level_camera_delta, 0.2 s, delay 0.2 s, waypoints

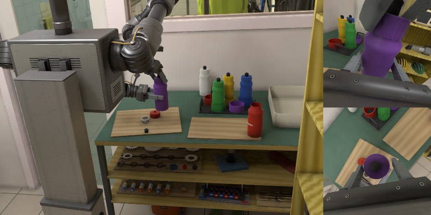R -48 558 1569, 38 86 34, 67 0 -74, 73. L -45 644 1572, 98 17 -6, -6 0 -100, 69. Base. Camera 830, -3 41 91, 100 7 0

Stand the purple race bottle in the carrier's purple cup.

R501500500502496499445 L501500500500500500493 B500500499
